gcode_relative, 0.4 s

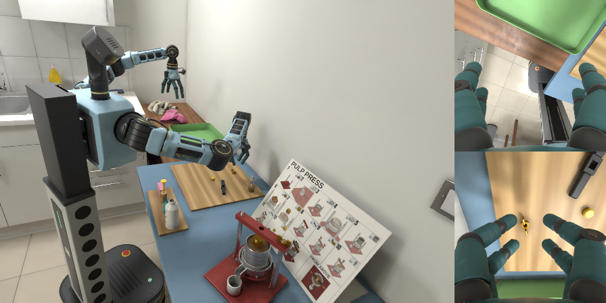R 556 -288 903, -2 1 -100, -92 39 3, 30, tips 18 -23 131, 19 23 131, -19 23 131, -19 -23 131. L 537 199 1132, 0 0 -100, 0 -100 0, 112, tips 19 66 131, 19 -66 131, -19 -66 131, -19 66 131. Base. Camera -354 -947 1508, 70 56 -45, 66 -75 10

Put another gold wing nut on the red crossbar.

T1 G91 G1 X5.6 Y8.8 Z-21.9 A0.1 B0.2 C2.9 S29.7
T2 G91 G1 X0.1 Y0.5 Z-0.1
